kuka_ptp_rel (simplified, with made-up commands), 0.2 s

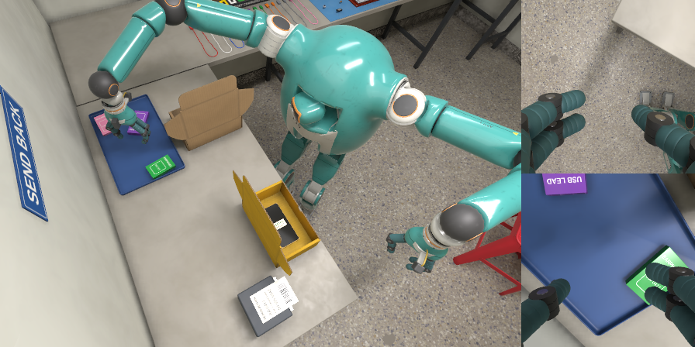R joints 115 77 -116 71 117 -74 -113, 541 -452 125, 0 -1 -100, -53 85 -1, 65, tips 0 -42 146, 12 40 147, -12 40 146. L joints 63 105 -39 110 -74 90 -63, 393 432 191, 6 0 -100, -1 -100 0, 40, tips 0 29 145, 12 -28 147, -12 -28 146. Torso joints 461. Base. Camera 782 209 956, -41 -25 -88, -59 81 5

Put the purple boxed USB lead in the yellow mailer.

R: PTP_REL {A1 -1.24, A2 5.51, A3 0.31, A4 2.25, A5 -1.77, A6 0.30, A7 -3.51}
R: GRIP(65.6)
L: PTP_REL {A1 -0.02, A2 -0.02, A3 -0.02, A4 -0.07, A5 -0.01, A6 -0.01, A7 -0.06}
